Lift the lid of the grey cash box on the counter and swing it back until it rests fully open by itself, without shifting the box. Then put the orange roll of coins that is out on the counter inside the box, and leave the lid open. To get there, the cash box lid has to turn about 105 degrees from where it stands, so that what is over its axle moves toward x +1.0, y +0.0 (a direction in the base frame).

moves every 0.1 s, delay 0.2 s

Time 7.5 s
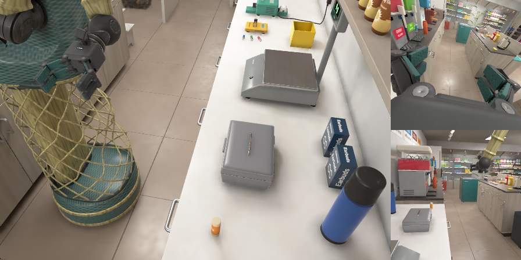C543 R419605390468526409406507534112e405487496

hold
R505504502502498501500
R512510505504495502500
R520518508507492503500
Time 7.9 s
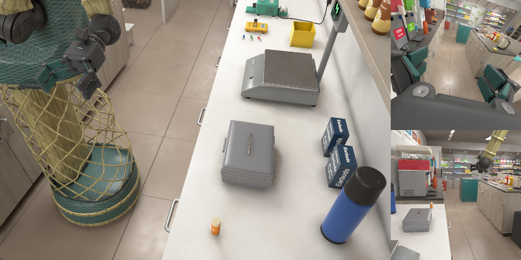C543 R420606390469527409406506533112e405487496

R528524511510489504496
R532528512512486504500e501500483
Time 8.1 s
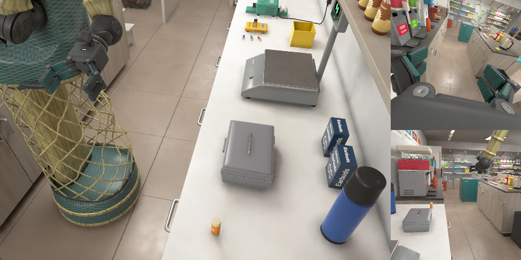C543 R424609392474530408404503528112e406488495

R534529513512485504500e501500481
R534529513511485504500e504502481
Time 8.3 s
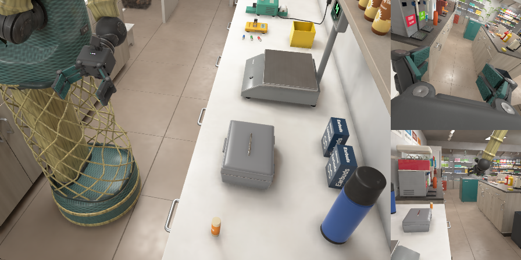C543 R431615394482537409402498519108e407488492

R534529513510484504496e505504482
R534529513510483504500e506504480
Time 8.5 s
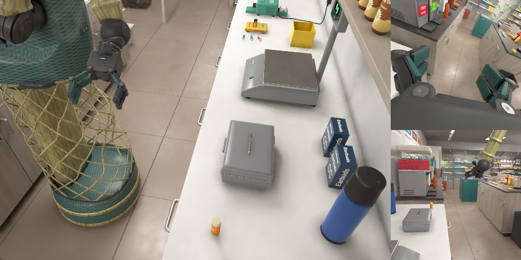C543 R438622397490544411400494508108e408489488

R534529514510483504500e508505479
R534529514509483503500e509506478
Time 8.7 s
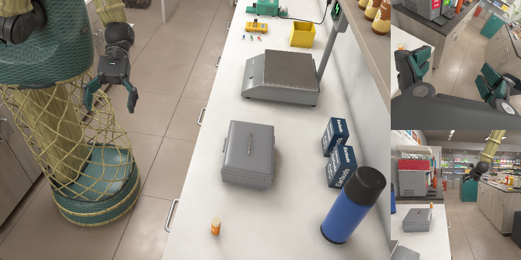C543 R446628400500550414401490495104e410490484

R535529513509482503497e509508475
R535529513508482503500e509509472
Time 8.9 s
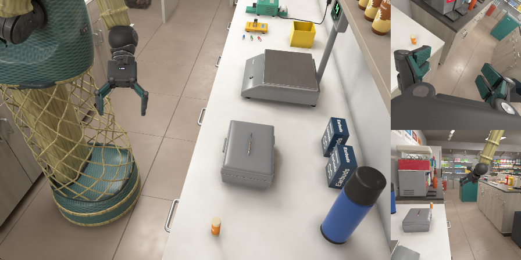C543 R453634403509556418402488482104e412491480

R534529514508482503500e509511470
R534529514507482502500e509512466
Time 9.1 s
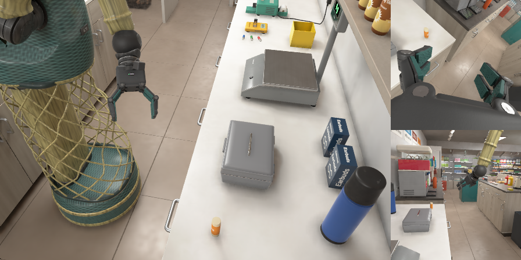C543 R461641405518561423406487469101e414494474

R534528514507481502496
R534528513506481501500
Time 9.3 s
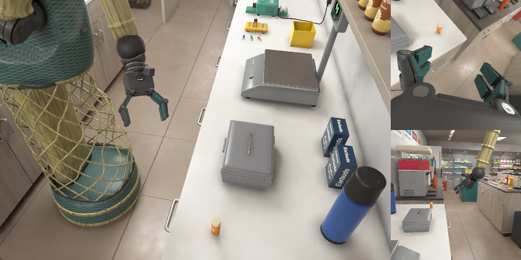C543 R468647408526565429411487456101e417496468

R535529514506481501500
R534529514505481500500
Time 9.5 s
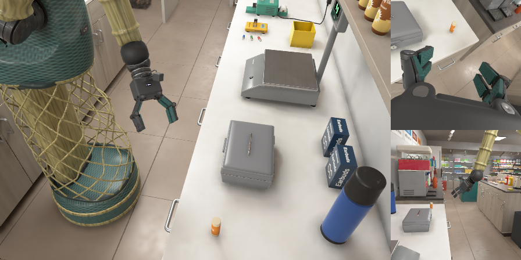C543 R476653411535569436418488444097e419500460

R535528514504480499497
R534528514504480499500
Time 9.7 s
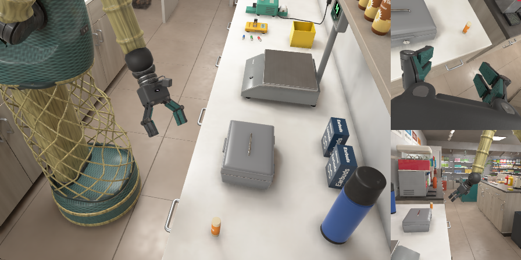C543 R483660414542571444427490433097e422505452

R534528514504481499500
R534528514504481498500
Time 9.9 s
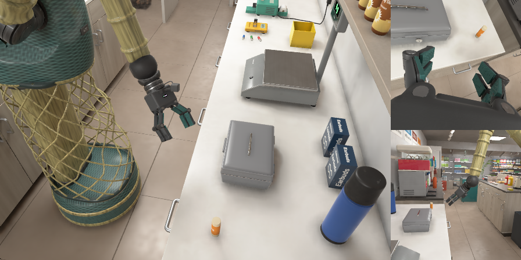C543 R491666417550572452437492422094e424510443

R534528515504480498496
R530526512503482498500e501537451
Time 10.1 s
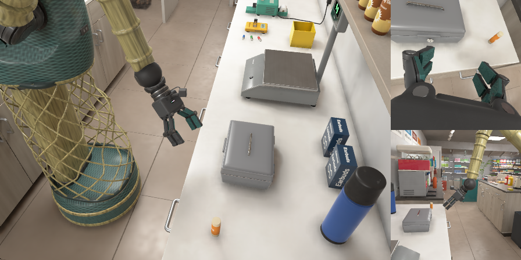C543 R498672420556573462449495414094e426517435

R526522511502485497500e494539446
R523518510502486497500e485544438
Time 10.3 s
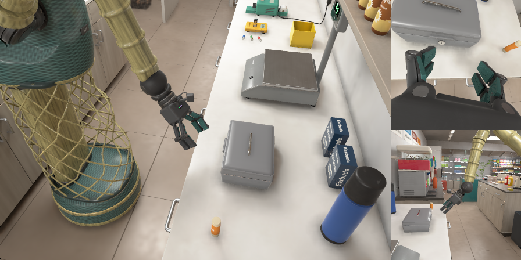C543 R505678422562573471460497408090e427524425

R519515508501488497500e480545439
R515512505501491497500e480542448
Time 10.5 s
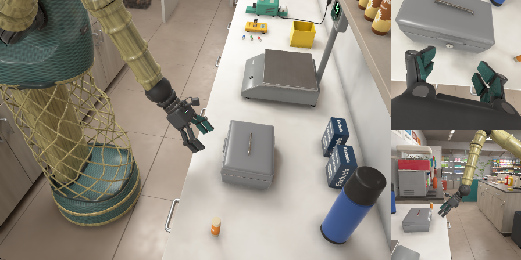C543 R510682425565572478470498405090e424533414

R509507503501494498500e486528467
Re492512485
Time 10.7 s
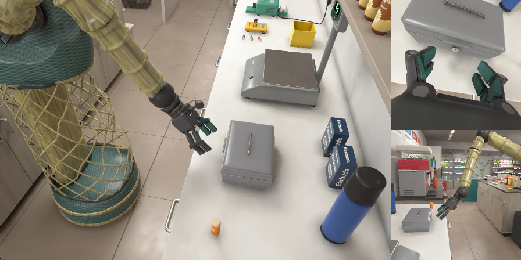C543 R513685426568571483476499403090e421542403

R501499502
hold
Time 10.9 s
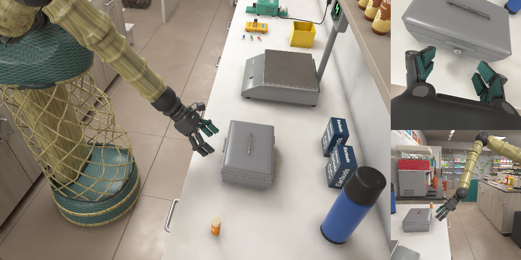C543 R514686426569571485478500402090e419544400

hold
R505503498e499508494
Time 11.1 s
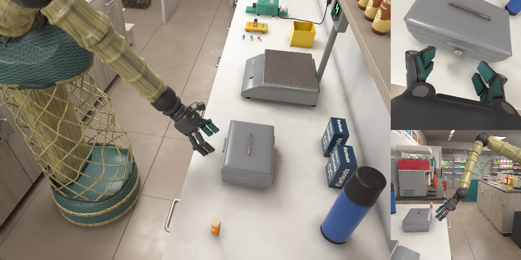C543 R514685426569571485478500402090e419545400

R511506498500501500500e500516490
R513507498e500520488
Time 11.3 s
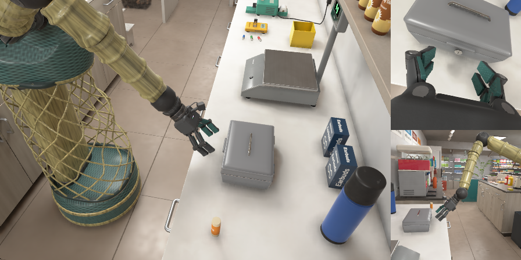C543 R515686426569571485478500402090e419546399

R513507497e498520487
R509505498e498513491
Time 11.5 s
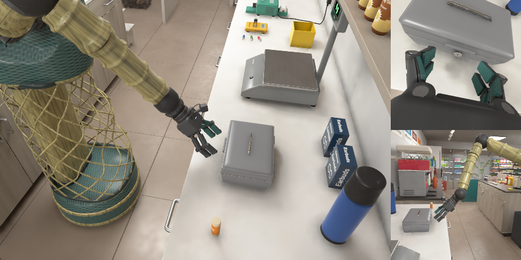C543 R518688425569571484477500403090e419550396

R505502499
R502499501
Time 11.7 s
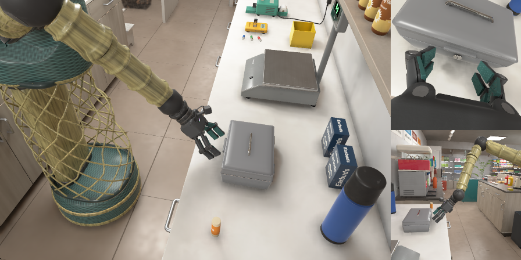C543 R520689424569571484477500403090e419554395

hold
R500499501500500500461
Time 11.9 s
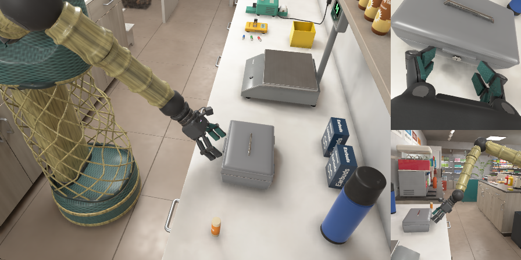C543 R521689424569571484478500403090e419554395

hold
R500500500
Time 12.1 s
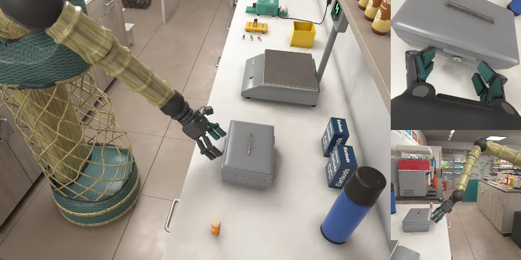C543 R521689424569571484478500403089e419554395

hold
hold
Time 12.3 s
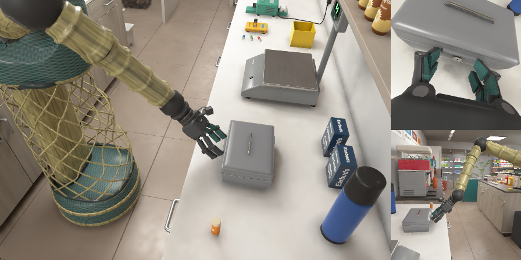C543 R521689424569571484477500403069e419554395

R500497501e497499498
R500493501501500501500e495496498
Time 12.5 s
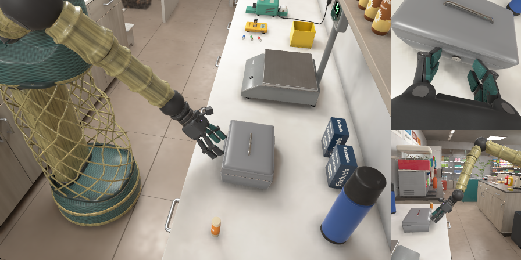C543 R521689424569571484477500403069e419554395

R501487501501500502500e493492499
R501482501501500502500e493487501
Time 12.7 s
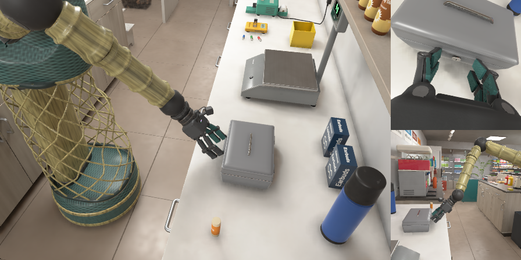C543 R521688424568572484477500403069e419553395

R501486501501500501500e495490501
Re498496500
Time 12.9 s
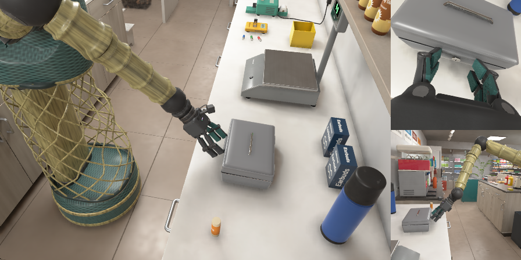C543 R521685424566573485477500403070e417550396

R500499501
R500499500500500500500
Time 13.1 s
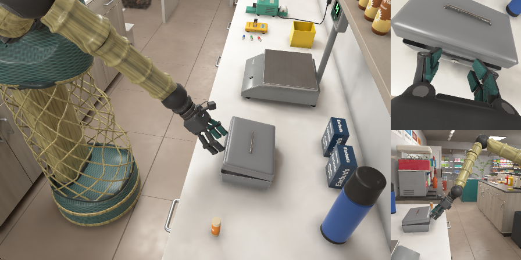C543 R521684424566574485477500403069e417549396

hold
hold
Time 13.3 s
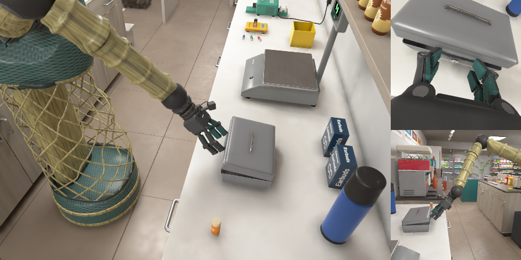C543 R521684424566574485477500403069e417548396

R502490500500500502500
R504480500501500504500
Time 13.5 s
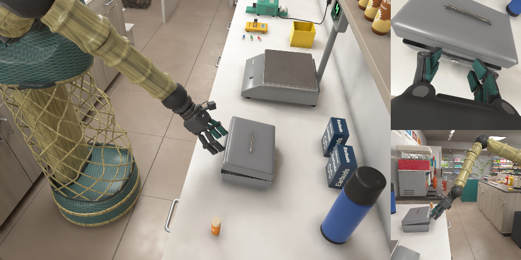C543 R521684424566574485477500403069e417548396

R508469499501500506500
R512465499501500507500e510452549
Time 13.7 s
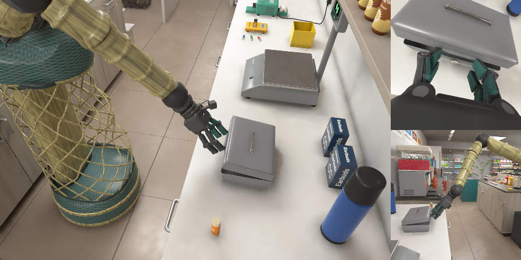C543 R522680424563576486478501403070e418542401

R513469498500501506500e513458552
R512477498500500505500e517466555
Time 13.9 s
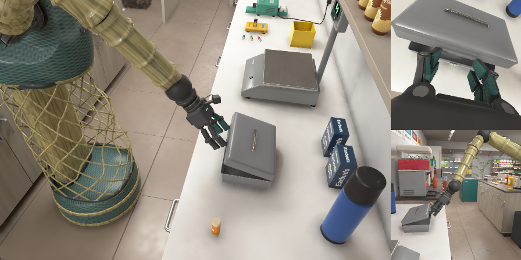C543 R524673423559580487478501403070e420532411

R511481498500500505500e520470561
R512482498500500504500e524473571
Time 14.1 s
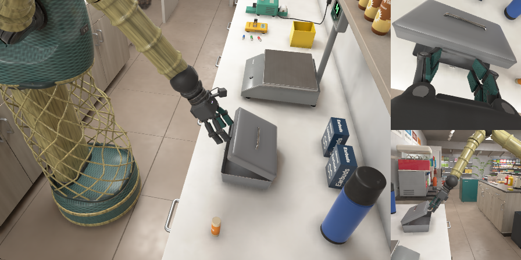C543 R526668423556582488478501403070e423524422

R513484498499500504500e527481579
R513485498499501504500e526489578
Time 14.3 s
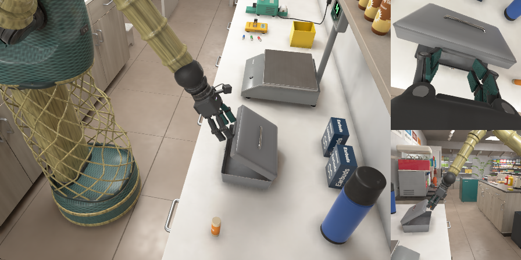C543 R528664422553584489478502403070e428518436

R513486498499500504500e524496573
R513486497499500503500e521501562
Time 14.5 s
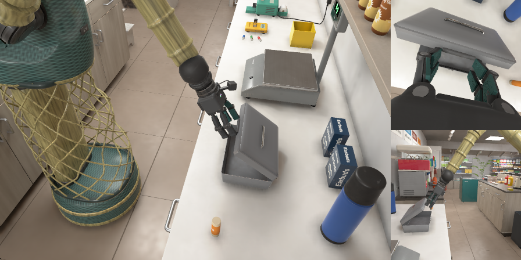C543 R531661422550586490477502403070e434516452

R516485497499500504500e520507556
R523481496500500506500e521514554
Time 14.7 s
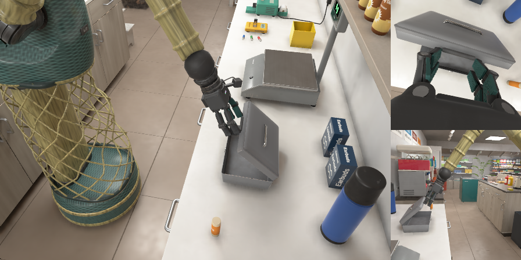C543 R533658421548587490477502403070e438516465

R530478495501500508500e524522550
R535479494501500509500e525529539
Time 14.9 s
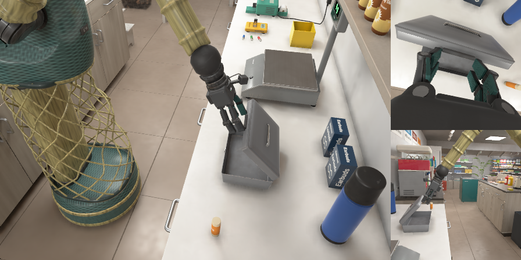C543 R537654420545589491477501403070e443518476

R536483494501500509500e525532524
R537487494501500509500e524535511
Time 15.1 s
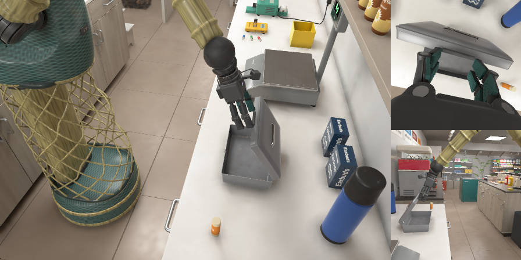C543 R544649418538592492477501403070e448524485

R539491493501499508500e524537499
R540495493502499508500e523541490
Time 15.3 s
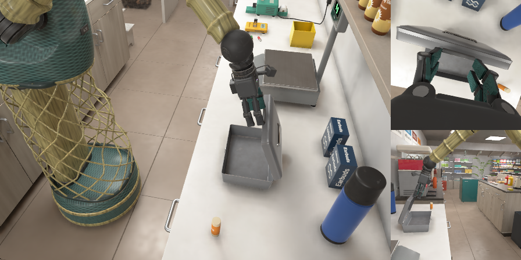C543 R552645417531595493477500403070e453531488

R539498493502499508500e524546485
R538502494502499508500
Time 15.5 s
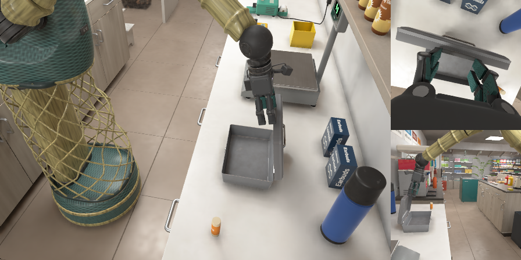C543 R560643415525597494477500403070e458540487

R533504495502499507500
R523505497502500504500
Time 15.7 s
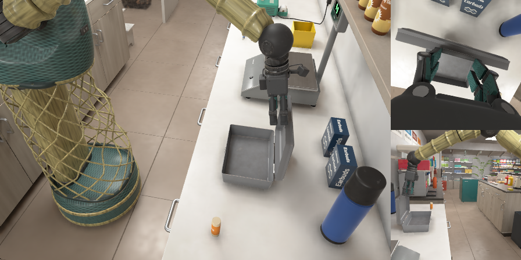C543 R568643413519598495477500403070e463551482

R512504499501500501500
R504503501
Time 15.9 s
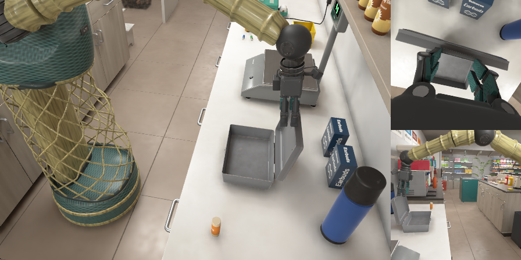C543 R574643412515599496477500403070e466558477

hold
hold
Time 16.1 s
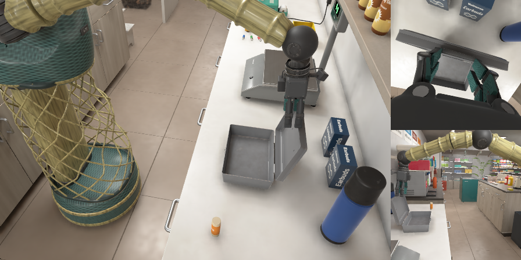C543 R575644411515599497477500403070e466560476

hold
R500502501500500500513
hold
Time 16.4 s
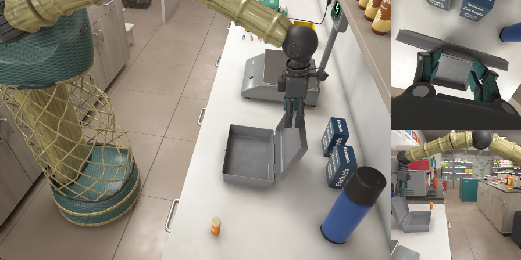C543 R575644411515599497478500403069e466560476

hold
hold
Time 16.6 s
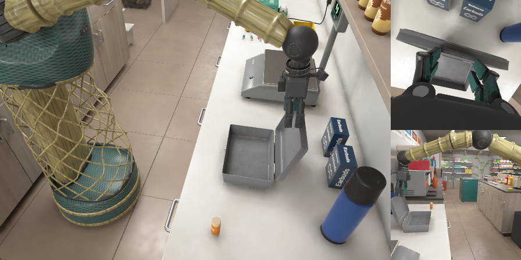C543 R575644412515599497478500402083e467560476

R496498500
R486492502
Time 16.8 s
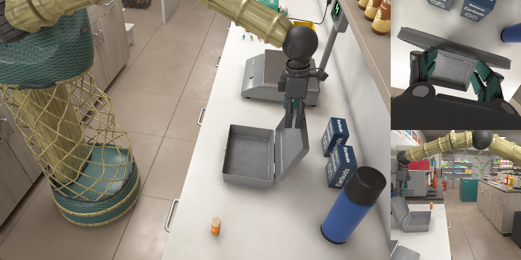C543 R575644412515599497478500402083e467560476

R476490500500501499500
R466496491498503496497
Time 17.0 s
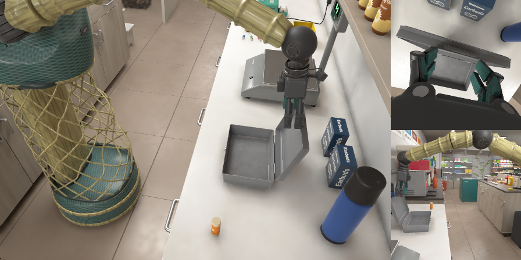C543 R572643412515599497478500403083e466557478

R460507479497504494494
R462516470496505492500e486471501
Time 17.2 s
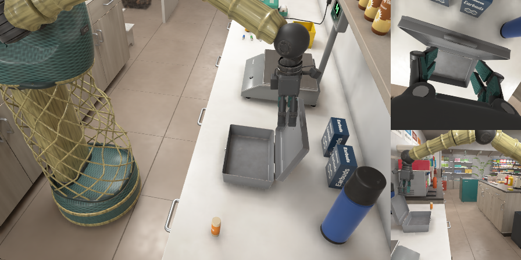C543 R565642411518598495476500403080e463550482

R465521465496506491497
R466522464496506491500
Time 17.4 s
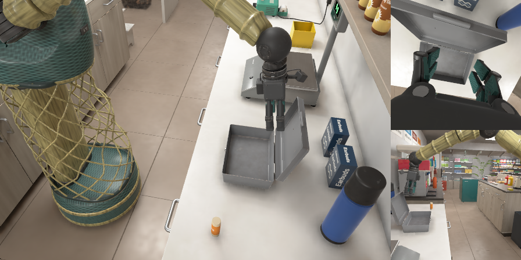C543 R557645405524597492472499404077e460543483

R465522466496506491500
R465521466496506491497
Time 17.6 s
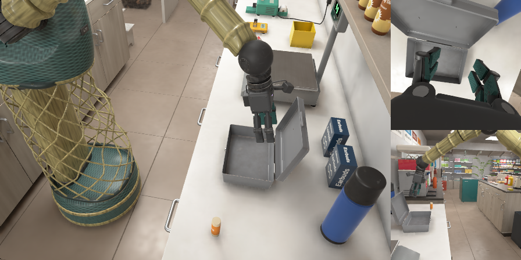C543 R549651397530595488468498405074e457539479

R465522465496506491495
R465522464496506490500
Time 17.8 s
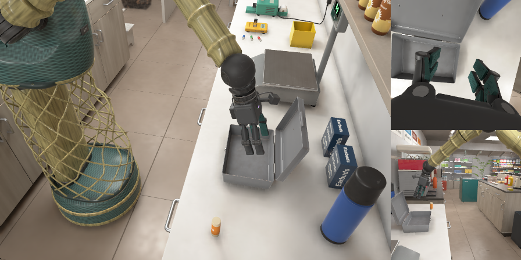C543 R542655390536592484463498407071e454535473

R469520468496505491500
R476514477497504494500e477489450
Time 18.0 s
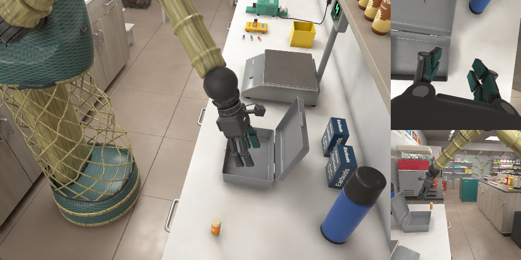C543 R534661382542588479459498409069e449531462

R483510484498503496500e479493457
R487508488498503496500e474495451
